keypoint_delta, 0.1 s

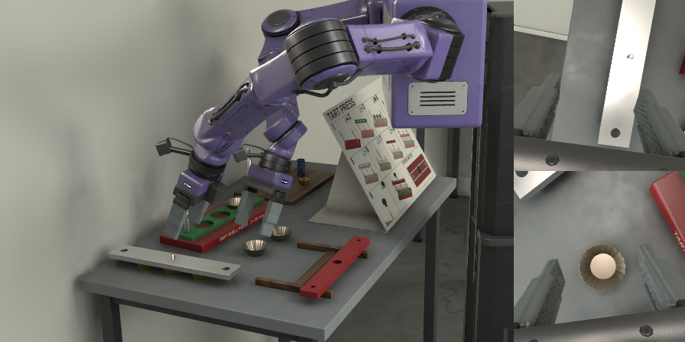R -31 657 1685, -35 90 -27, -61 0 79, 74. L -162 590 1536, -38 91 19, 45 0 89, 74. Base. Camera 723, -1 30 95, 100 4 0

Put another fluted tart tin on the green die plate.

R500518499 L500500500
